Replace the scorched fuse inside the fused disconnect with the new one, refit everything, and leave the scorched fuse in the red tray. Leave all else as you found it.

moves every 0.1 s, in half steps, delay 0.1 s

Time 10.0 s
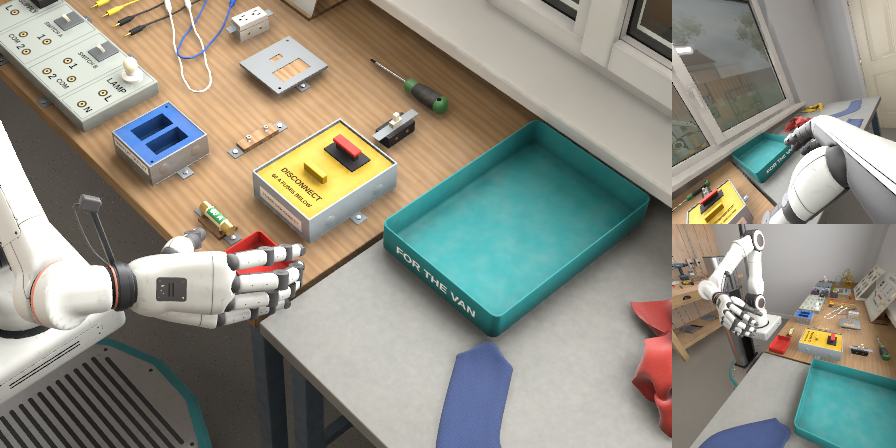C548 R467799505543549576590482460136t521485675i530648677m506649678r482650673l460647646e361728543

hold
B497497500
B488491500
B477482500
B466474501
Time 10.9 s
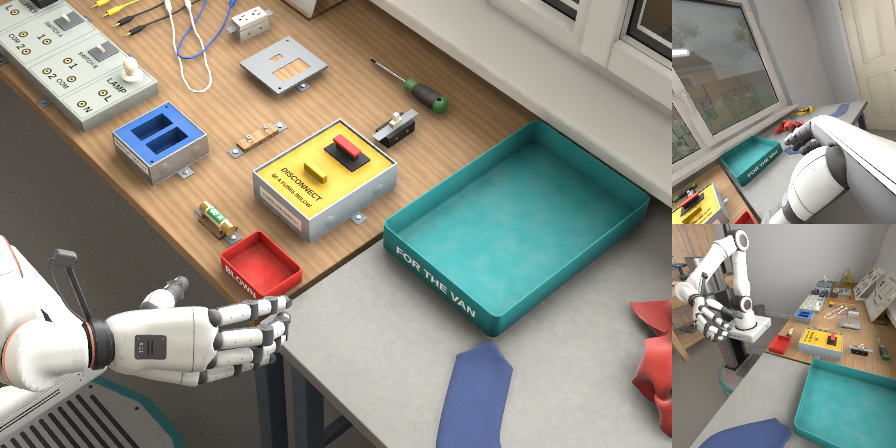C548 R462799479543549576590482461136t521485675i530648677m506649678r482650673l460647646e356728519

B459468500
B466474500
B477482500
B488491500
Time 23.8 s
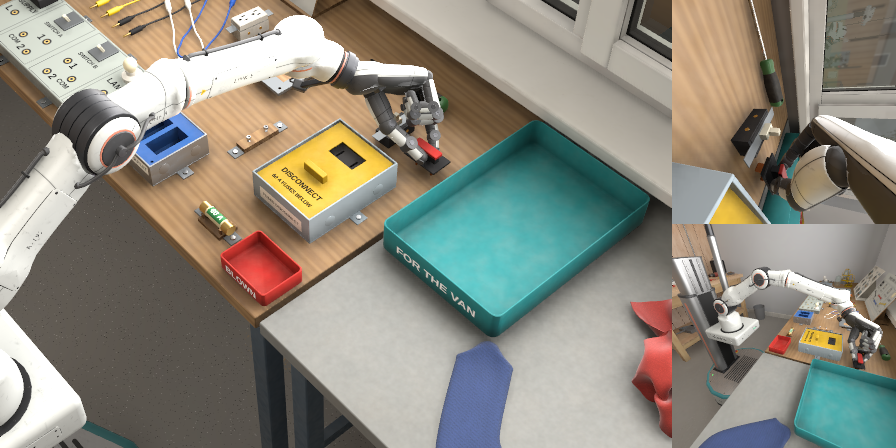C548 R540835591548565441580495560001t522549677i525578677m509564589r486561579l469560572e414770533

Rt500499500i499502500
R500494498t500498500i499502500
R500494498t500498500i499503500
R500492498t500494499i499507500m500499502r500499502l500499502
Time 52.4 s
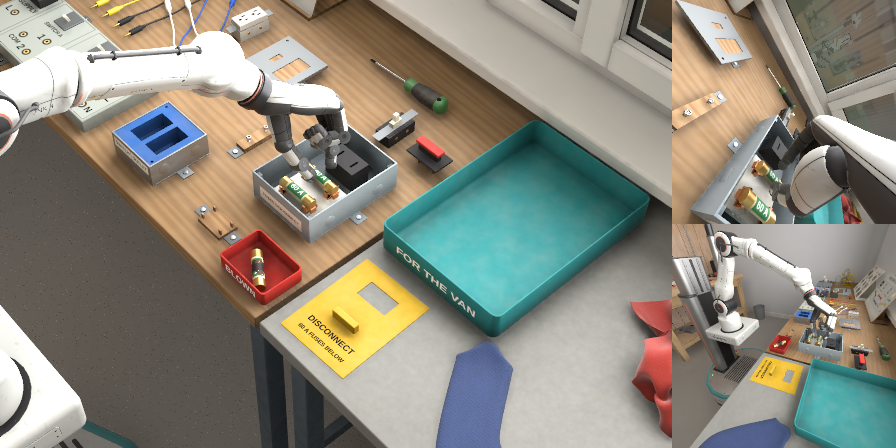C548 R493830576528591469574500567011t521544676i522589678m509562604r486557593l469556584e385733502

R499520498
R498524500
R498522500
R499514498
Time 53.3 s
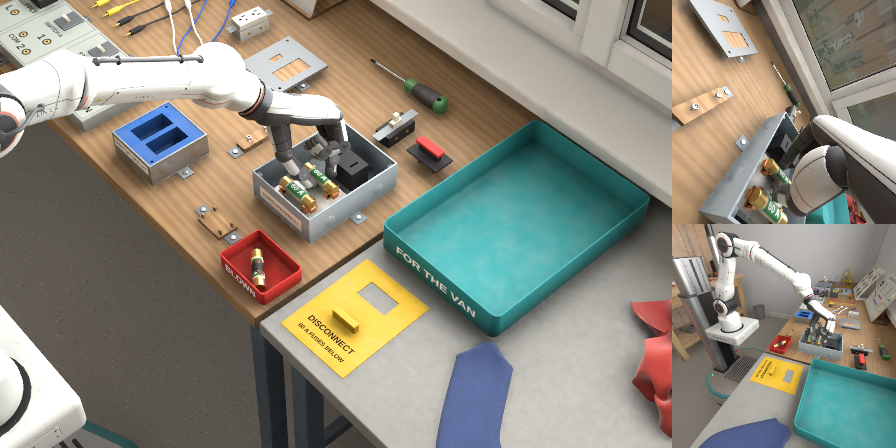C548 R493835576528591469575500567010t522544676i523589678m508562606r486557594l470556585e386734503

hold
Rt500499500i500496500
Rt500498500i500496500
Ri500496500
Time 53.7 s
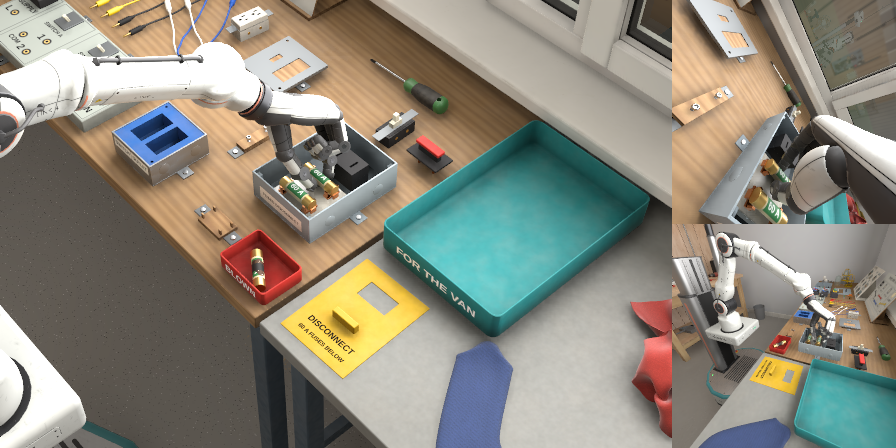C548 R493835576528591469574500567007t521544676i523584678m508562606r486557594l470556585e386734503

R500498498i500498500
Rt501517495i502484494m500500498r500500498l500500498
Rt503535487i505468485m501499495r500500496l500500496
Rt505547479i508457476r500500496l501500496
Rm501500495r500500496l501501496
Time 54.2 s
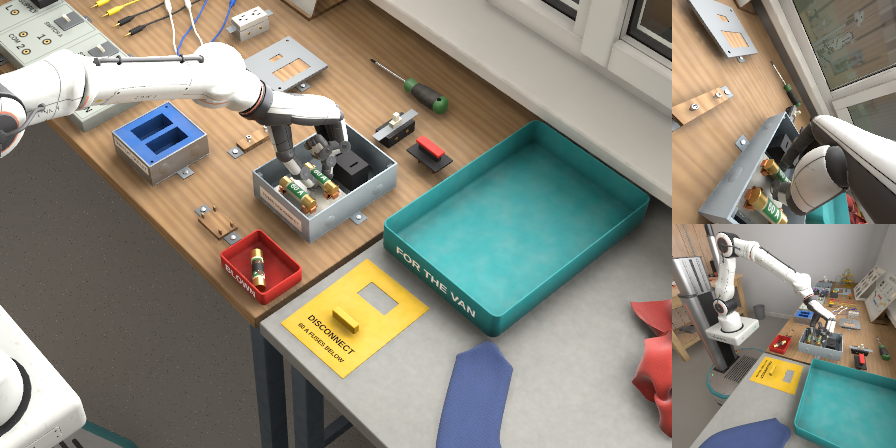C548 R493836576528591469575500567004t522546676i524581677m508562604r486557592l470556583e386734503

Rt505545480i507457477m500500495r500500496l501501496
Rr500500496
Rm500500496r500501496l500501497
Rm500500496r500501496l500501497
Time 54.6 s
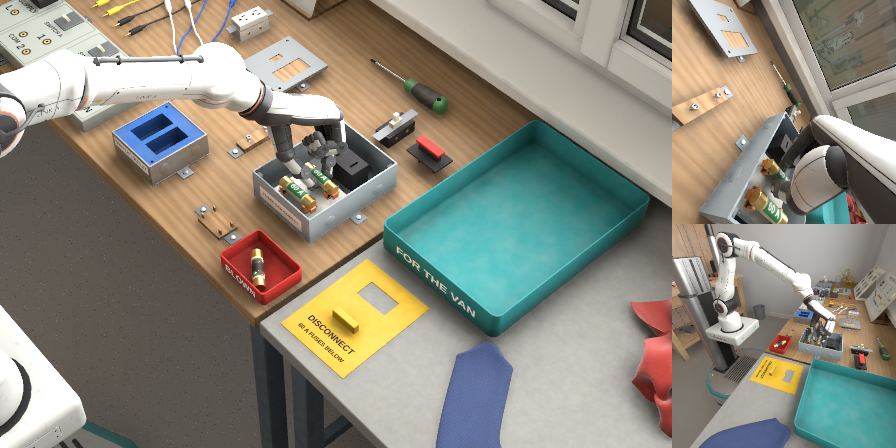C548 R493836576528591469575500567002t521547676i523581677m509561597r486557586l470557578e386734503

hold
Rm500500496r499501496l500501497
R500496498
R500494498m500501497r499502498l500501498
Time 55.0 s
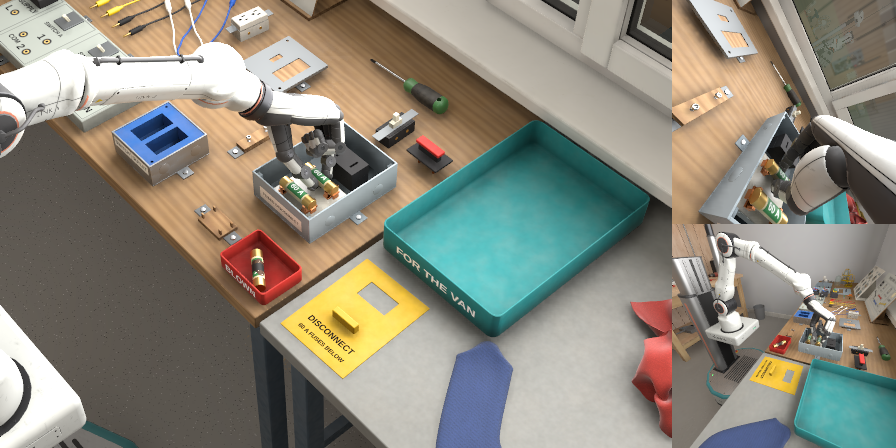C548 R493836576528591469575500567002t521547676i523581677m509562593r486558582l470558575e386734503

hold
Rm500502498r500502499l500501499
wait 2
R500490498
R500488498
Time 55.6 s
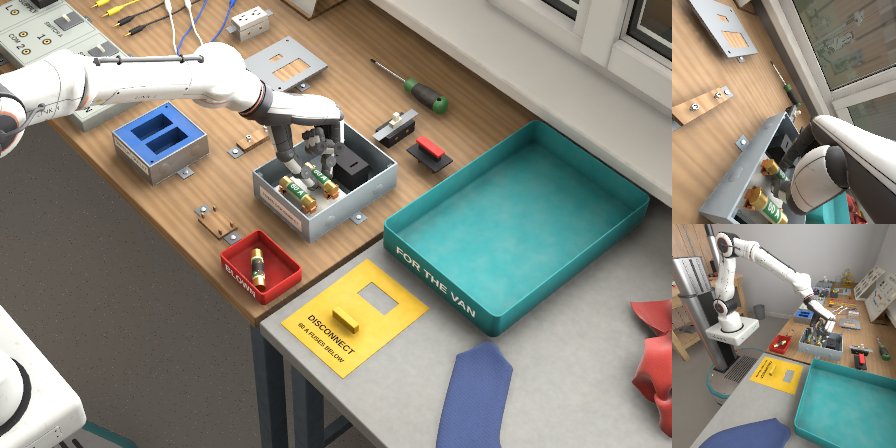C548 R493836576528591469575500567004t521547676i523581677m509564590r486561580l469560572e386734503

hold
R500488498
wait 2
R499492498t502524492i504477491
R497496495t500499500i500499500
R497498495500500500500i500501500
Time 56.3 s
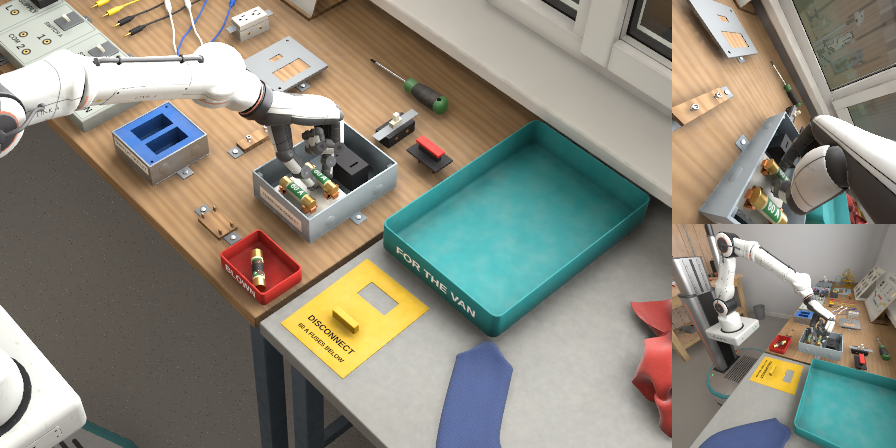C548 R493835575528591469574500567004t521547676i523582678m509564590r486561580l469560572e386733503

Rt500498500i500501500
R499498496t500498500i500501499
Rt500497500i500501499
Rt500497500i499502499
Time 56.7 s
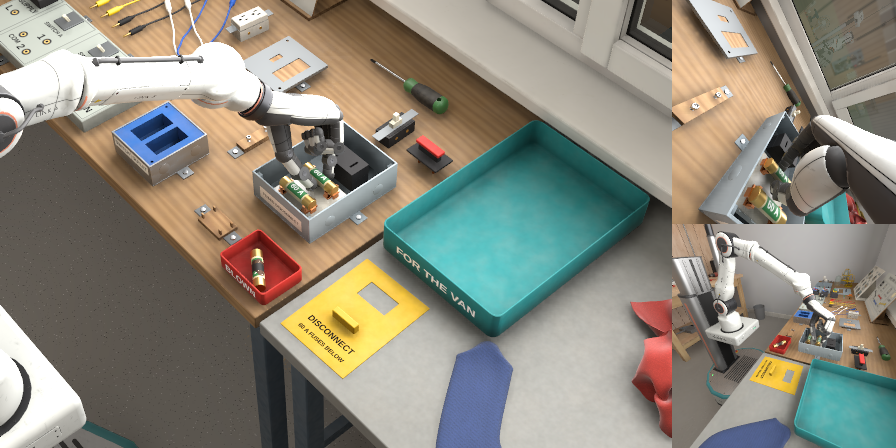C548 R493835575528591469575500567009t521544676i523585678m509564589r486561580l469560572e386733503

hold
hold
Rm500500501r500500501l500500501
R498500500t500501500i500502500m500501505r500498506l500500504
Ri500502501m500498509r500498505l501497507
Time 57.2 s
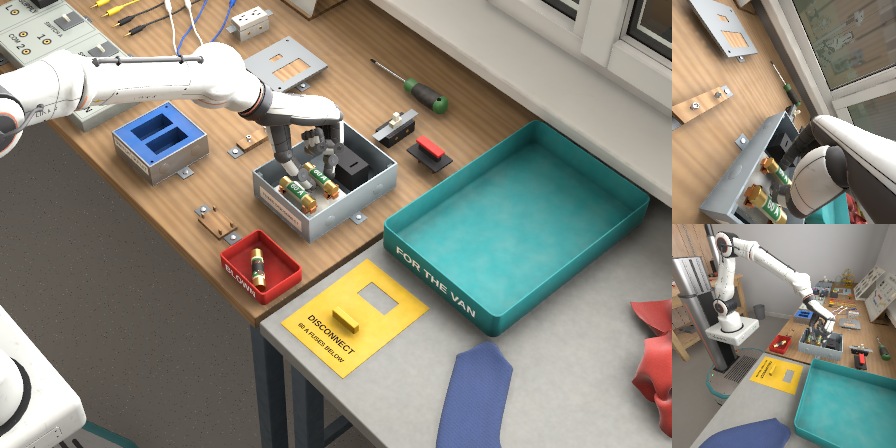C548 R492835575528591469575500567012t521543676i522587677m510564591r486560582l468560574e386733503

Rt500501501m499499506r500498509l501496508
Rm499498509
Rm499499507r500499507l500500502
Ri499500500m500500507r500500503l501500502
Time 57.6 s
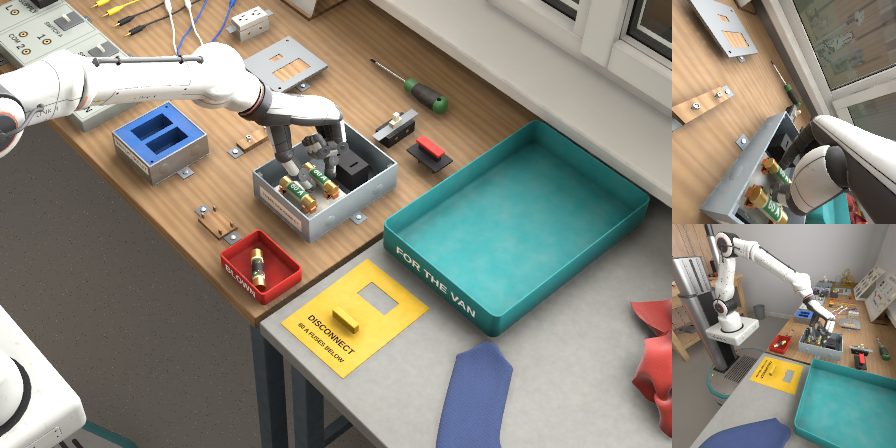C548 R492836575528591469575500567011t521544677i522589678m509561602r486558591l469556581e386733503

R498490500t500502500i499499500r500500503l501500502
R498474500i500499500
R499458498t500501500l501500502
R499452496
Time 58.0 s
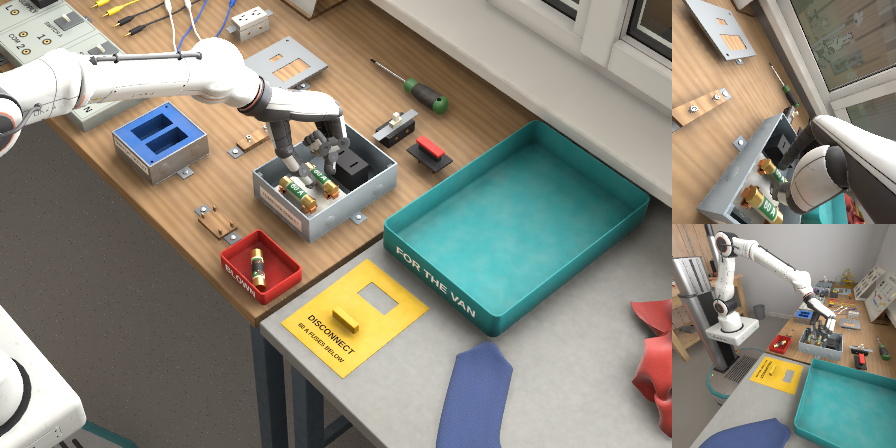C548 R492831575528591469574500567009t521545677i522589678m509562605r486558594l470556584e385733502

R501452480499500498500
R505454456495500495500
R509464430494500492500
R512482410492500490500
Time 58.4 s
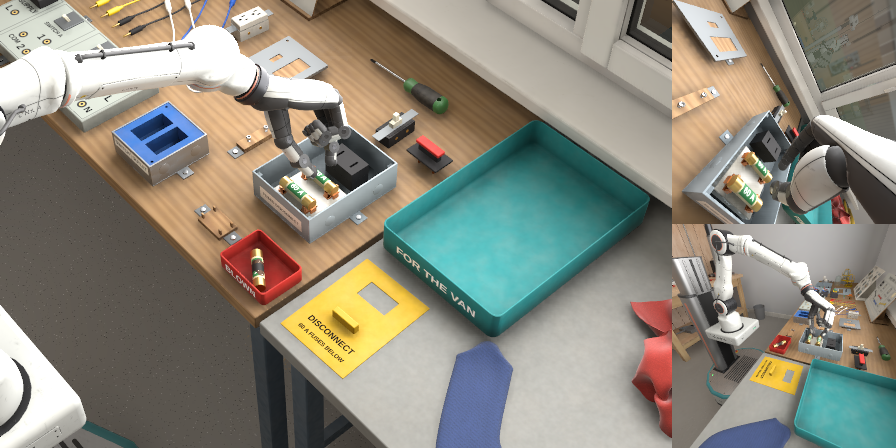C548 R493822567531589466574499567009t521545677i522589678m509562605r486558594l470556585e380730496

R514496402491498487500
R514500400491498487500
R512500400491500487500
R512500400489500487500
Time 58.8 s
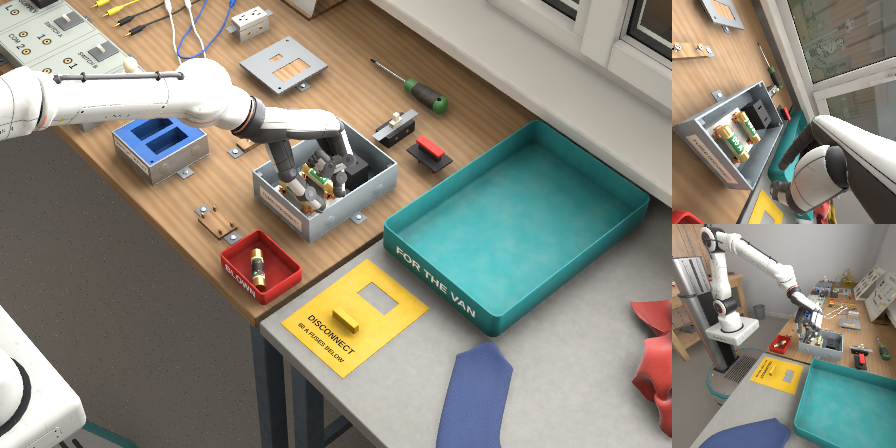C548 R497821545540583462573496568009t521545677i522589678m509562605r486558594l470556585e373727487

R512502400489500487500
R514502400491500487500
R514502400491500487500
R514506400489500487500
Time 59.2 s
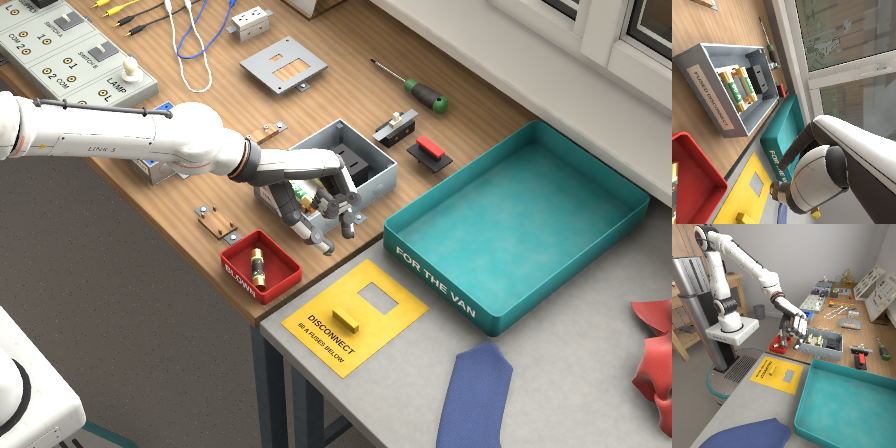C548 R501821523548576457572494569009t521545677i522589678m509562605r486558594l470556585e367726481

R511518412491500487500
R507534436492500490500
R506544450494502492500
R503542470
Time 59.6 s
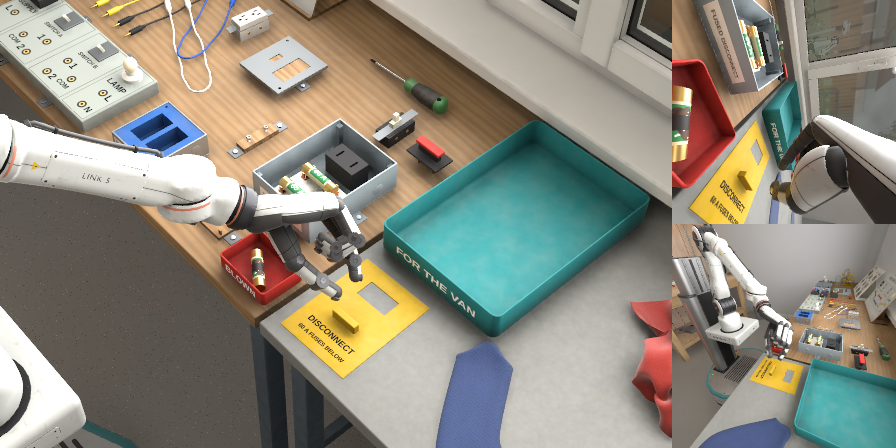C548 R503827507554570453572492569009t521545677i522589678m509562605r486558594l470556585e366726480

R501538486
R501524496
hold
hold
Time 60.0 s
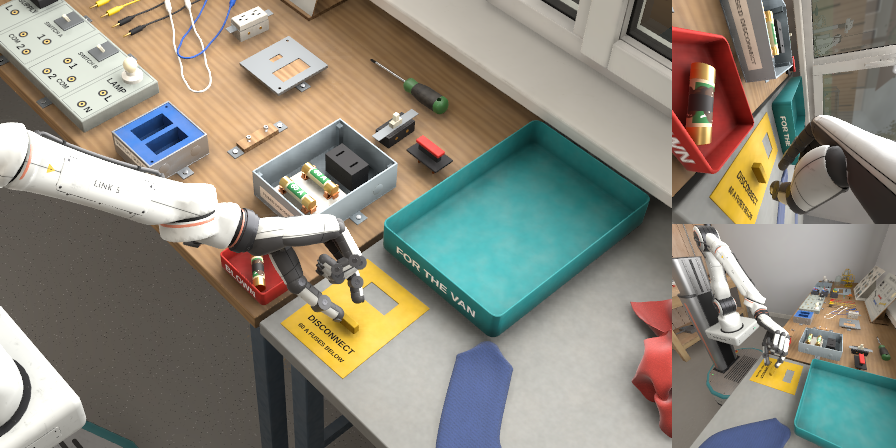C548 R503833506554569452572492569009t521545677i522589678m509562605r486558594l470556585e369727481

hold
R498516500500498500500
R498532500
R498534500
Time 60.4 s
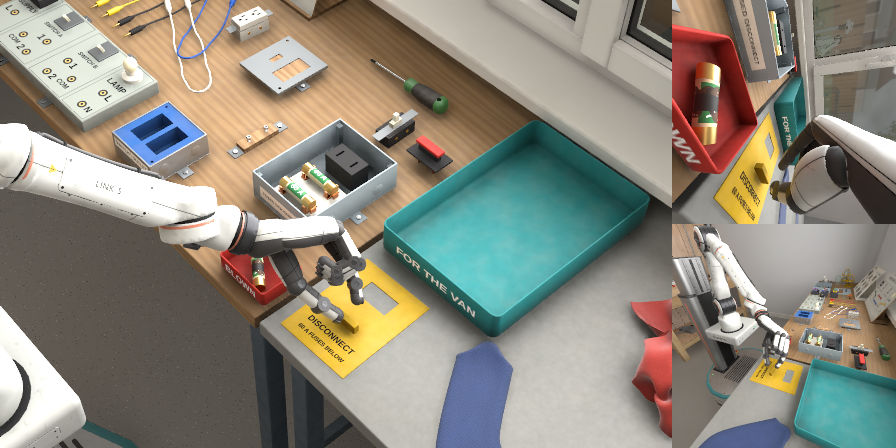C548 R503836506554569452571492570009t521545677i522589678m509562605r486558594l470556585e371727482

R498526501
R498522500
R498518500
R498512500
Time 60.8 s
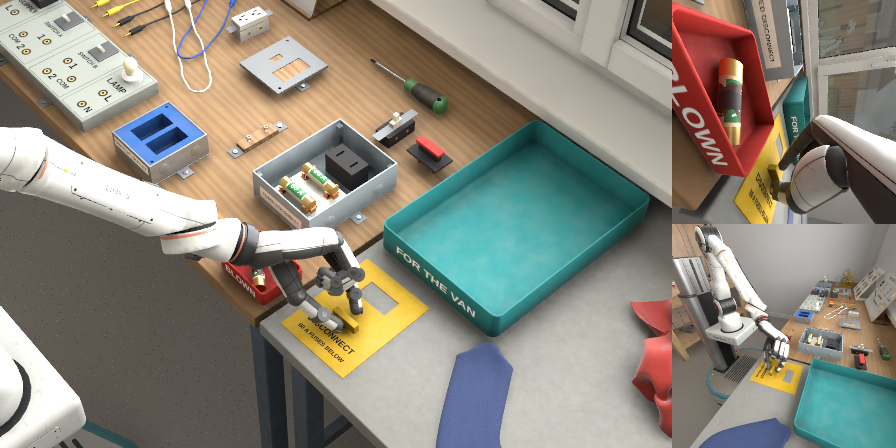C548 R503841506554569453571492570009t521545677i522589678m509562605r486558594l470556585e374727483

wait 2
R500500498500500500500t503499500
hold
Rt503499500
Rt502502500i500496500
Rt501504501i500494500
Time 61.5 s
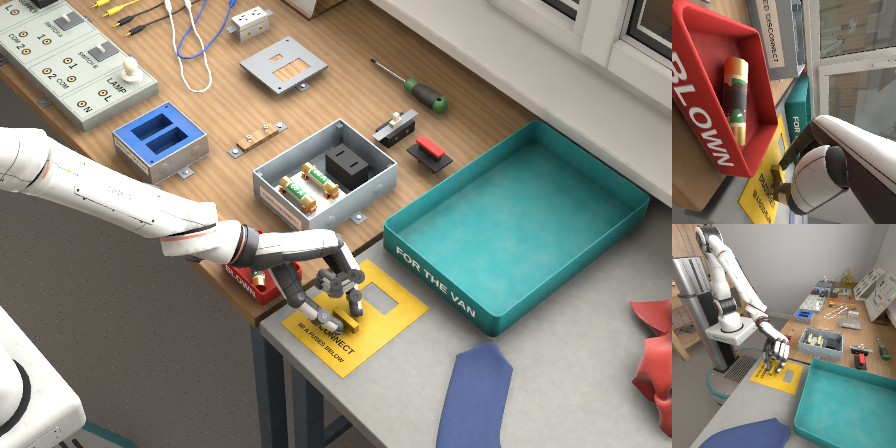C548 R503842506554569452571492570009t520545676i522589678m509562605r486558594l470556585e375727483

Ri500494500
Rt502505500i501494500
Rt502507500i501494500
Rt502507500i501493500
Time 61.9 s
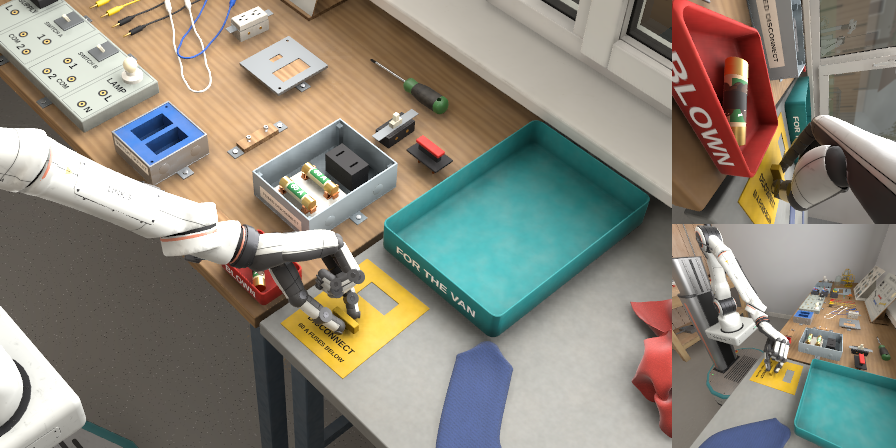C548 R503842506554569452571492570003t519548677i522582679m509562605r486558594l470556585e375727483

Rt502502499i500497499
Rt502507497i501492497m500500499r500500499l500500499
Rt503512496i502487495m500499495r500500496l500500496
Rt503515496i503485495l501500496
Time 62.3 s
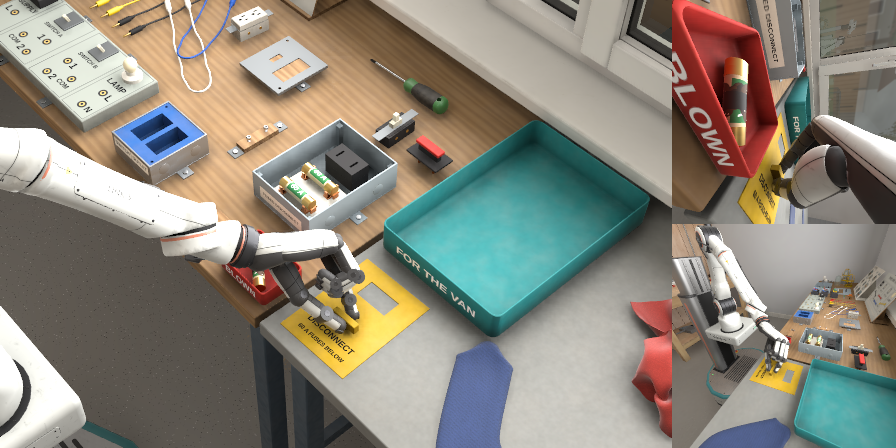C548 R503842506554569452571492570000t520550677i523580679m509562605r486558594l470556584e375727483

R498496500t503509498i502491497m500500495r500500496l501501496
R498480500t503510497i502489496m500500495r500500496l501501496
R500460500t502507498i501492497r500500496
R500434500t501508497m500500496r500501496l500501497
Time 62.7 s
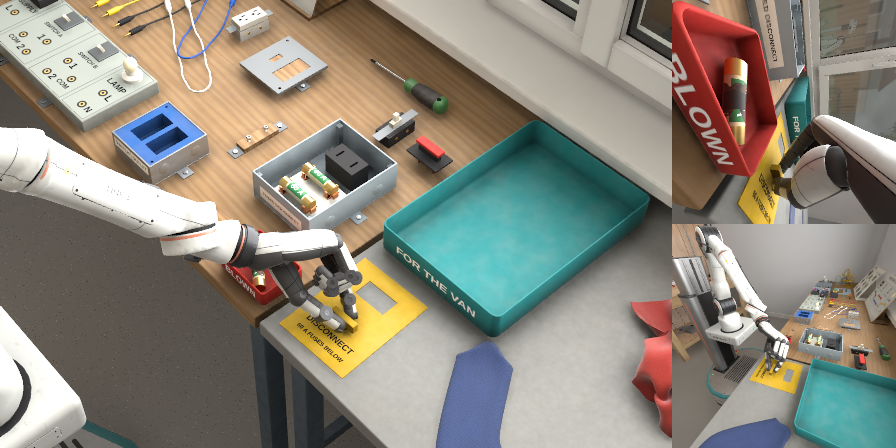C548 R503841506554569452571492570000t520551677i524579679m509562598r486557588l470557579e374727483

R500418502t501509497i501491497m500500496r500501496l500501497
R497420522t501511497i501489497m500500496r499501496l500501497
R491438545t502513496i502488496m500500496r499501496l500501497
R486454565500502502500t502514496i502486495m500501497
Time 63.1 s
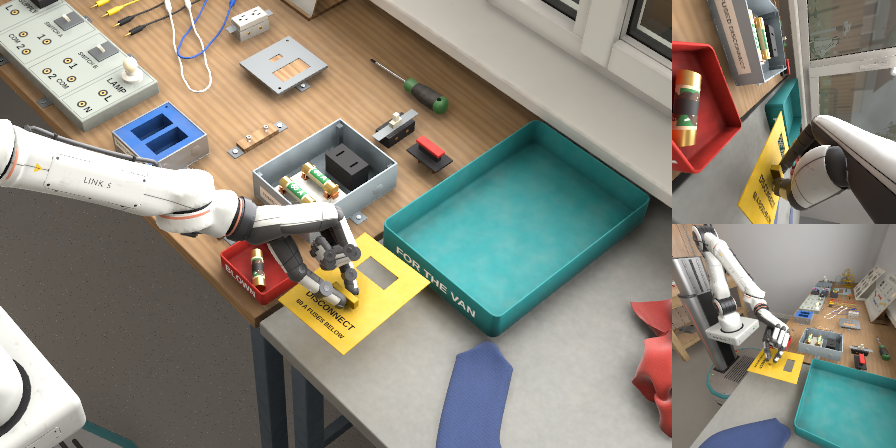C548 R502824509554569453571492570000t520551677i523579679m509562593r486558583l470558575e364726479

R482472584499502504500t502516495i502485494m500501497r500502498l500501498
R480490598499502504500t503517495m500502498r500502498
R479498604499502504500t503516495
R479500604r499501499
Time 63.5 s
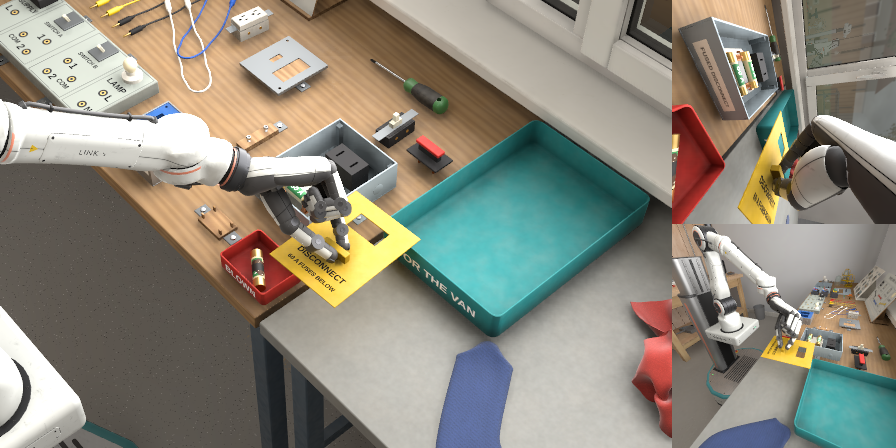C548 R498819528552570451573494569000t520551676i523578678m509564589r486560580l469559572e368726483

R479500604501500502500
R479498604501502502500
R479498602501502502500
R477498602501500504500
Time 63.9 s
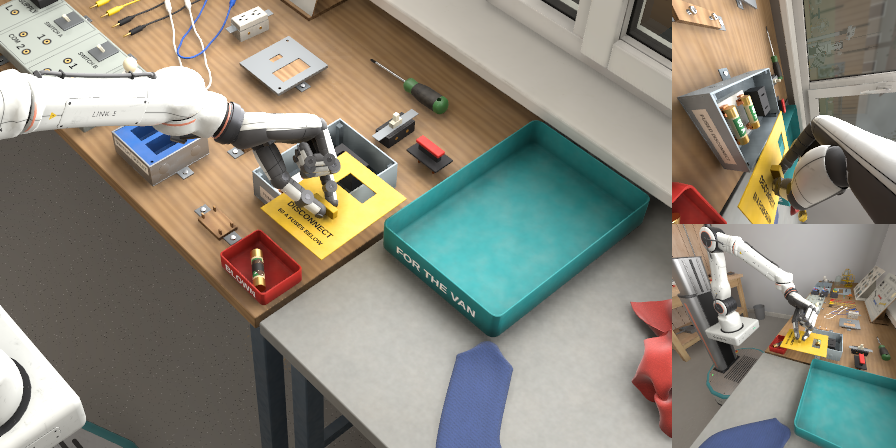C548 R494819551549571450574496567000t520551676i523578678m509564589r485560580l469559572e375728492

R478498600
R481502586501500502500
R488512559
R494514532502500500500
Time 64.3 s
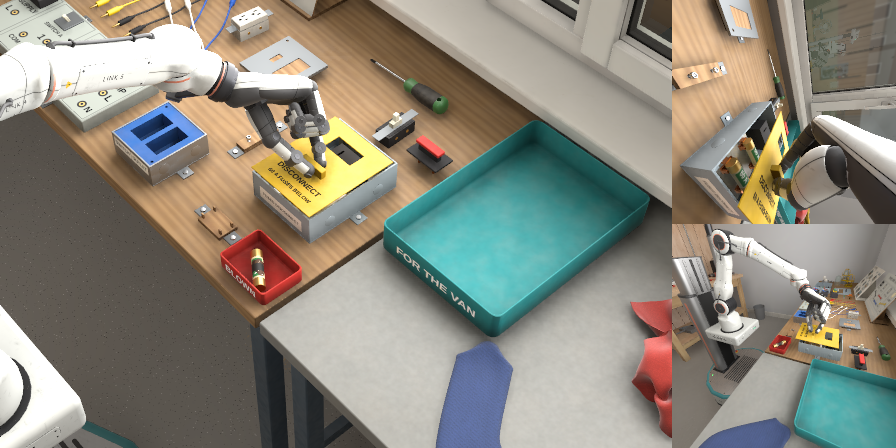C548 R489820571547572450574498567000t520551676i523578678m509564589r485560580l469559572e380732503

hold
R500498500
hold
hold
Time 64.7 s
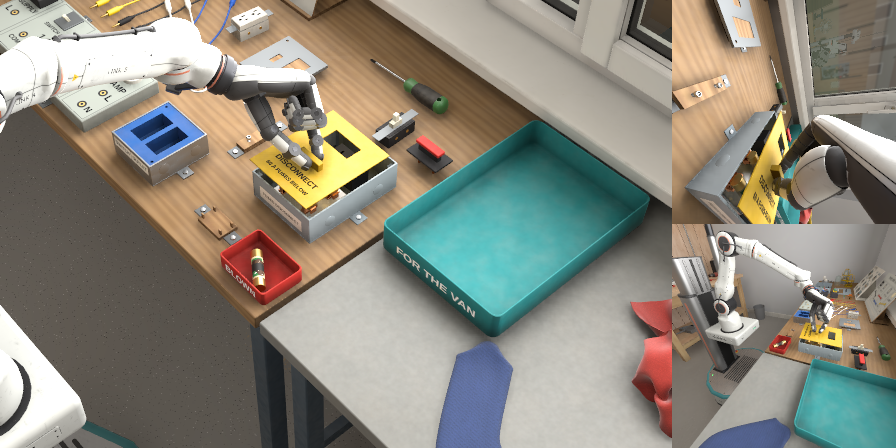C548 R489821574547573450574497567000t520551676i523578678m509564589r485560580l469559572e380732504

hold
hold
R499498496
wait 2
R500496498
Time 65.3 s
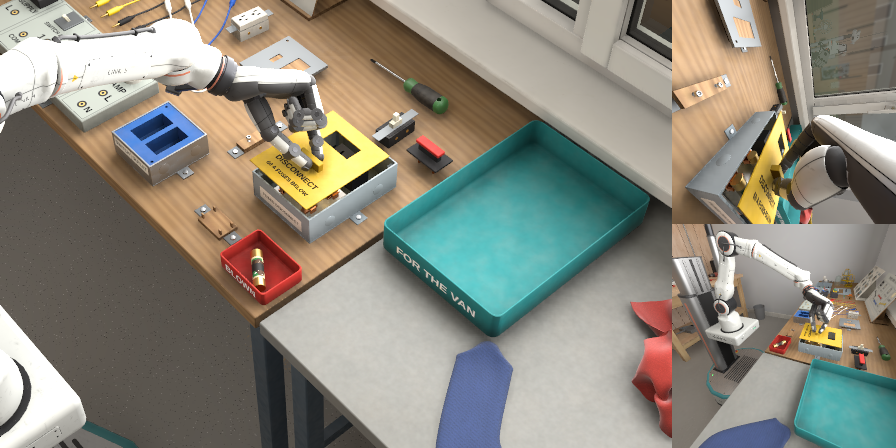C548 R489822574547573450574497567000t520551676i523578678m509564589r485560580l469559572e380732504

hold
hold
R502502499498502501500
R506508499497506503500
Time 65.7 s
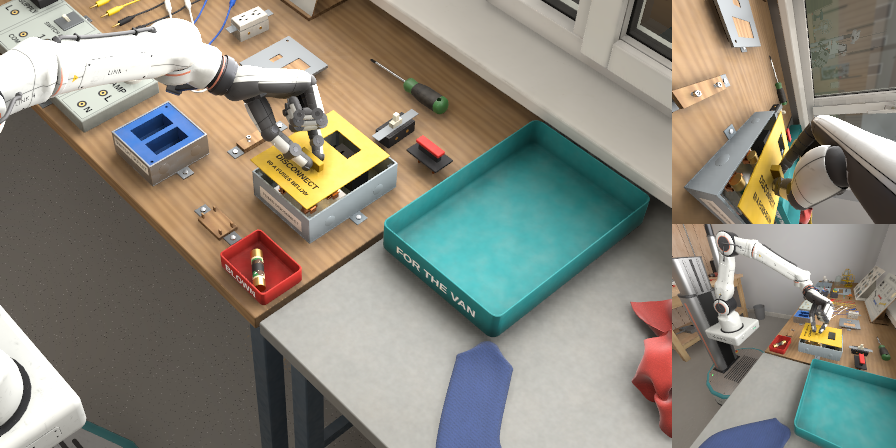C548 R489821574547573450574498567000t520551676i523578678m509564589r485560580l469559572e380732504

R504514499
R500516498498502500500
R500512498499500498500
R502508499
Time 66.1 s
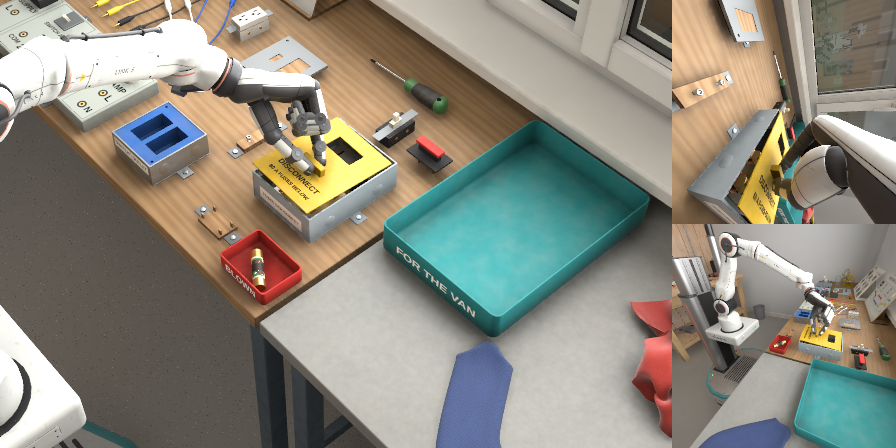C548 R490825574545572447576500565000t520551676i523578678m509564589r485560580l469559572e382733507

R506504499501500496500
R507504498501500496500
R502506499499500494500
R499508498500500492500
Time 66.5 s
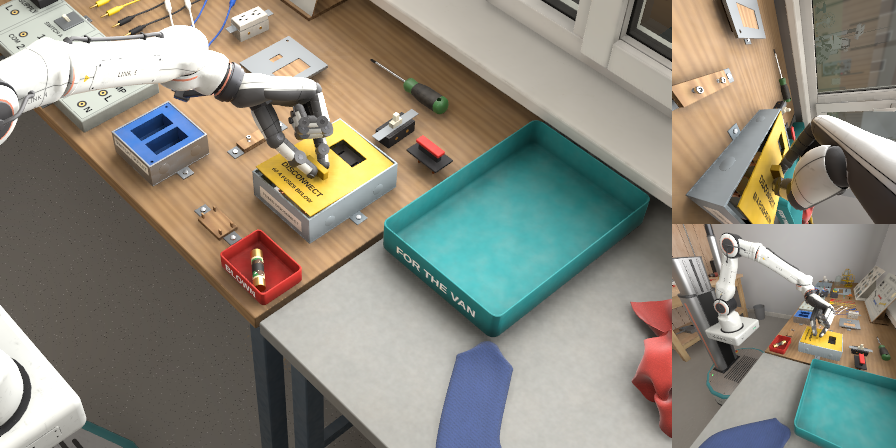C548 R491826574547571447576497565000t520551676i523578678m509564589r485560580l469559572e383734508

R499512498500500492500
R497514497500500492500
R497510497499500494500
hold
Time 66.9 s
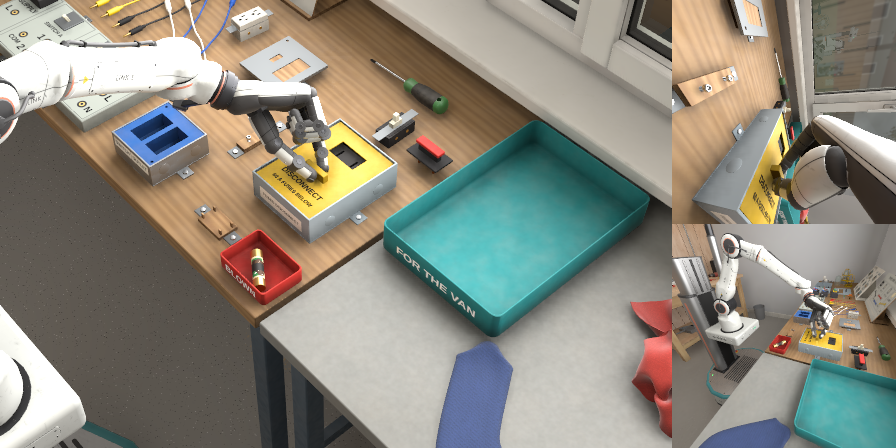C548 R491829574551568447576493565000t520551676i523578678m509564589r485560580l469559572e383735509

hold
R497500495t502514496i502487496
Rt501506499i501495499
R497498495t500499500i500500499
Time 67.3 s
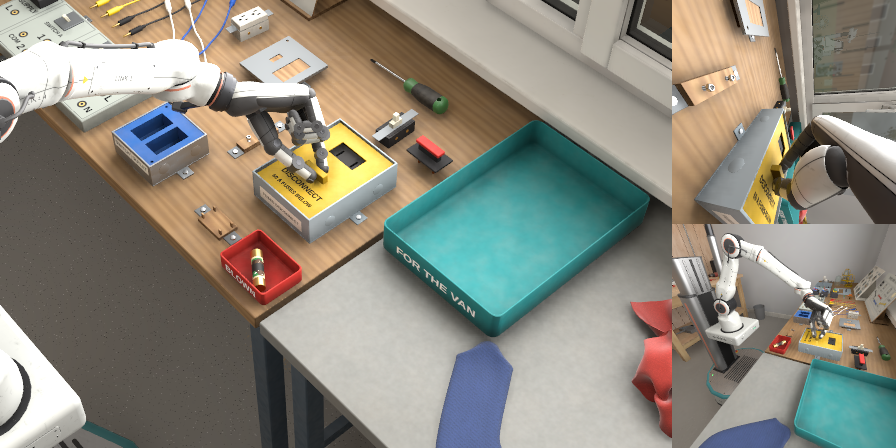C548 R491829574551568447576493565000t520551676i523579679m509564589r485560580l469559572e383735509

Rt500498500i500500499
Rt500498500i500501500
Rt501497500i500501500
Rt500495500i499504500m500500501r500500501l500500501
Rt501491500i498509499m500501505r501497504l500499502
